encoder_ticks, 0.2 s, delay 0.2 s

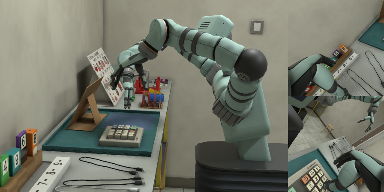R joints 135 63 -116 104 -31 49 96, 491 -53 160, 3 11 -99, -15 98 11, 50, tips 13 8 105, 18 70 106, 3 70 106. L joints 52 129 -9 115 140 -81 54, 438 350 317, 0 0 -100, -100 0 0, 81, tips 13 10 103, 18 -89 104, 3 -90 105. Torso joints 138. Base. Camera 270 1816 616, 8 -97 -22, -100 -9 3
3588,2763,730,3229,1698,2600,3145,50,13,8,105,18,70,106,3,70,106,2640,3520,1949,3356,3640,1130,2666,81,13,10,103,18,-89,104,3,-90,105,138,0,0,2048

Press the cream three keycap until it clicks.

3730,2936,688,3199,1592,2897,3070,51,13,7,105,18,71,106,3,70,106,2642,3521,1950,3354,3642,1128,2665,81,13,10,103,18,-89,104,3,-90,105,137,0,0,2048
